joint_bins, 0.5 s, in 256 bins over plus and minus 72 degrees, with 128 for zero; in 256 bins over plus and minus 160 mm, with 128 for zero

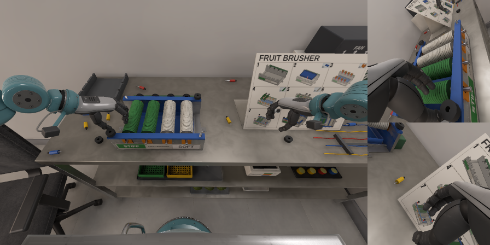R joints 63 81 -65 120 64 -51 28, 464 -339 954, 1 0 -100, 96 29 0, 42, tips 15 18 124, 24 76 125, 6 75 125. L joints 63 72 -61 121 88 -49 -12, 444 230 974, 7 -9 -99, -57 81 -12, 40, tips 12 -17 125, 23 -72 126, 6 -73 125. Torso joints 309. Base. Head 0 52. Camera 144 0 1358, 62 0 -78, 0 -100 0

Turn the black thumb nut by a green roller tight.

128 128 128 128 128 128 128 112 128 128 128 128 128 128 128 128 128 125 133 128 139 122 131 138 89 131 127 128 128 128 128 128 128 128 128 128 128 128 128 128
